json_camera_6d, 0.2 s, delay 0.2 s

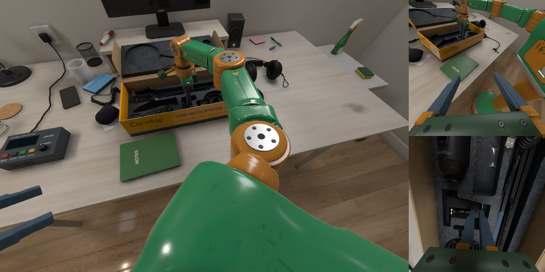R -67 -152 646, 1 53 85, -27 -82 51, 9. L -288 120 255, 59 -21 78, 80 29 -53, 80. Camera 517, 0 -53 -85
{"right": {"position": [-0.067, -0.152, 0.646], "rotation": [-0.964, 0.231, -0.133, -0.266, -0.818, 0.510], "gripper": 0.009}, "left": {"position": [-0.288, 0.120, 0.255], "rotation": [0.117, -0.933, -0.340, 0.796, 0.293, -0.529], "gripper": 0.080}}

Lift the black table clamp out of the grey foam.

{"right": {"position": [-0.070, -0.154, 0.641], "rotation": [-0.964, 0.230, -0.136, -0.267, -0.817, 0.511], "gripper": 0.000}, "left": {"position": [-0.289, 0.121, 0.255], "rotation": [0.117, -0.932, -0.342, 0.796, 0.294, -0.529], "gripper": 0.080}}
